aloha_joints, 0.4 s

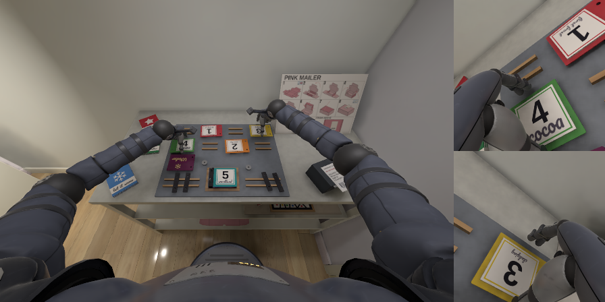R joints 64 24 -69 58 42 -53 39, 732 -183 52, 1 0 -100, 100 0 1, 96, tips 15 -9 124, 24 102 125, 6 102 125, -10 40 66, -21 39 60. L joints 50 40 -63 89 32 -63 53, 628 221 38, 1 0 -100, -100 -6 -1, 95, tips 15 8 124, 24 -102 125, 6 -102 125, -10 -40 66, -21 -39 60. Torso joints 712. Base. Head 0 52. Camera 125 0 616, 61 0 -79, 0 -100 0
[0.876, 0.697, -1.098, 1.550, 0.550, -1.106, 0.923, 0.99, 0.015, 0.008, 0.124, 0.024, -0.102, 0.125, 0.006, -0.102, 0.125, -0.010, -0.040, 0.066, -0.021, -0.039, 0.060, 1.114, 0.413, -1.210, 1.005, 0.734, -0.934, 0.687, 1.00, 0.015, -0.009, 0.124, 0.024, 0.102, 0.125, 0.006, 0.102, 0.125, -0.010, 0.040, 0.066, -0.021, 0.039, 0.060, 0.712, 0.000, 0.000, 0.000, -0.001, 0.909]

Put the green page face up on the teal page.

[0.860, 0.686, -1.102, 1.526, 0.531, -1.081, 0.927, 0.99, 0.015, 0.009, 0.125, 0.023, -0.102, 0.125, 0.006, -0.103, 0.125, -0.010, -0.040, 0.065, -0.021, -0.039, 0.059, 1.114, 0.412, -1.210, 1.005, 0.734, -0.934, 0.687, 1.00, 0.015, -0.008, 0.124, 0.024, 0.102, 0.125, 0.006, 0.102, 0.125, -0.010, 0.040, 0.066, -0.021, 0.039, 0.060, 0.712, 0.000, 0.000, 0.000, -0.001, 0.907]
